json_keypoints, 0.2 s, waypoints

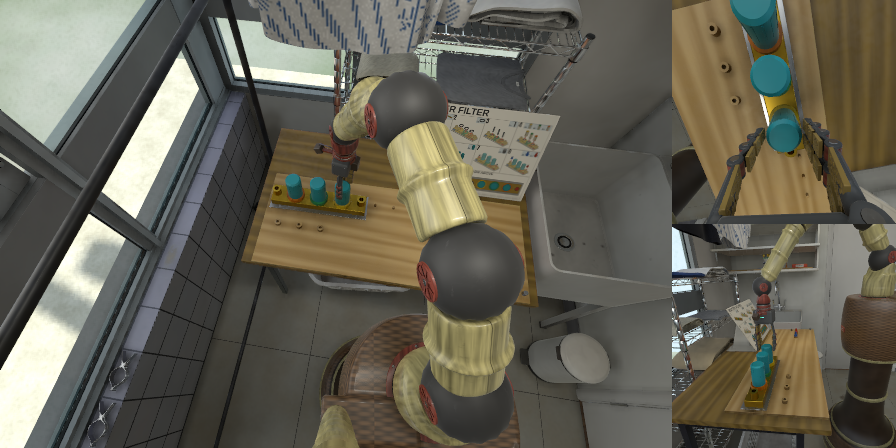R 639 202 144, 0 0 -100, 96 -27 0, 61. Base. Camera 43 198 1070, 44 2 -90, 5 -100 0
{"arm": {"points": [639.2, 201.6, 264.4, 600.3, 212.6, 144.4, 678.3, 190.8, 144.4]}, "base": [0.0, 0.0, 0.000]}

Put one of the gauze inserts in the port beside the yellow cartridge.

{"arm": {"points": [639.3, 201.7, 274.4, 616.4, 208.5, 154.4, 662.3, 194.9, 154.4]}, "base": [0.7, 0.8, 0.000]}
